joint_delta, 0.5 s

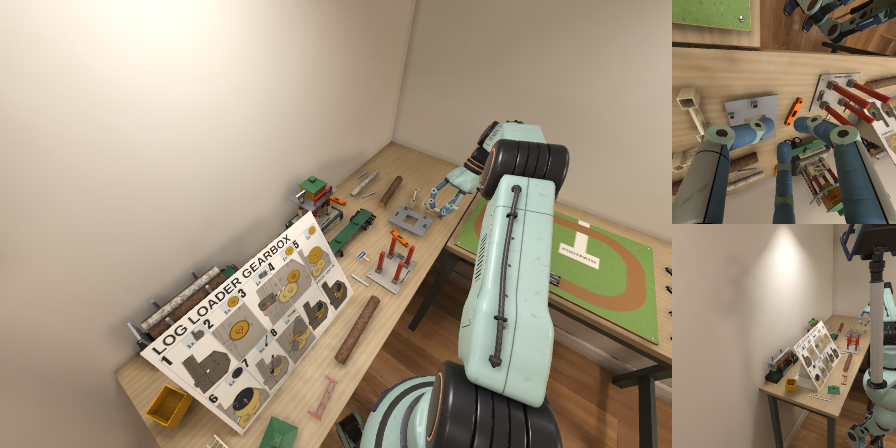R joints 51 57 53 23 88 -146, 414 -405 129, 1 47 -88, 2 88 47, 28, tips 0 -22 146, 19 10 147, -19 11 147. Torso joints 289. Base. Camera 42 174 719, 59 -31 -74, -46 -89 0

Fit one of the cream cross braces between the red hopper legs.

R459516442404410411501t500500500i500500500m500500500 B500500500
